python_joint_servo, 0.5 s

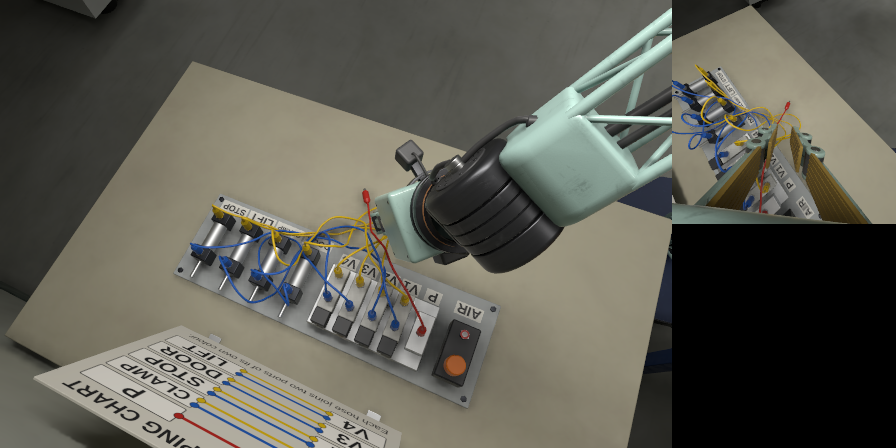R joints -47 45 89 -33 48 114, 727 542 175, 33 -25 -91, -69 -73 -4, 27. Torso joints 145. Camera 647 814 839, 22 -31 -92, -90 -42 -8
arm.servo_j([-0.819, 0.787, 1.559, -0.582, 0.843, 1.989])
arm.gripper.move(0.027)
torso.move(0.145)

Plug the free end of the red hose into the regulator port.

arm.servo_j([-0.662, 0.888, 1.473, -0.422, 0.809, 1.894])
